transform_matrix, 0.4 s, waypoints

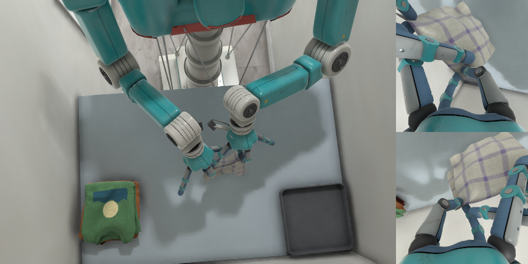R 478 -72 989, 49 22 -84, 67 52 53, 1, tips 0 -6 123, 97 0 108, 0 8 123, -99 0 106. L 453 36 990, 59 2 -81, -79 -22 -57, 1, tips 0 6 123, 97 0 108, 0 -8 123, -98 0 107. Base. Camera 482 -100 1932, -13 2 -99, 16 99 0
right matrix: -0.555 0.672 0.491 0.478 0.825 0.519 0.223 -0.072 -0.105 0.529 -0.842 0.989; gripper: 0.001; thumb: 0.000 -0.006 0.123; index: 0.097 0.000 0.108; middle: 0.000 0.008 0.123; ring: -0.099 0.000 0.106
left matrix: 0.191 -0.788 0.585 0.453 -0.975 -0.223 0.017 0.036 0.117 -0.574 -0.811 0.990; gripper: 0.001; thumb: 0.000 0.006 0.123; index: 0.097 0.000 0.108; middle: 0.000 -0.008 0.123; ring: -0.098 0.000 0.107
base: 0.000 0.000 0.000

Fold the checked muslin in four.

right matrix: -0.555 0.672 0.491 0.477 0.825 0.519 0.223 -0.072 -0.105 0.529 -0.842 0.989; gripper: 0.000; thumb: 0.000 -0.002 0.121; index: 0.100 0.000 0.104; middle: 0.000 0.002 0.120
left matrix: 0.191 -0.788 0.585 0.453 -0.975 -0.223 0.017 0.036 0.117 -0.573 -0.811 0.990; gripper: 0.000; thumb: 0.000 0.002 0.120; index: 0.100 0.000 0.104; middle: 0.000 -0.002 0.119; ring: -0.098 0.000 0.106
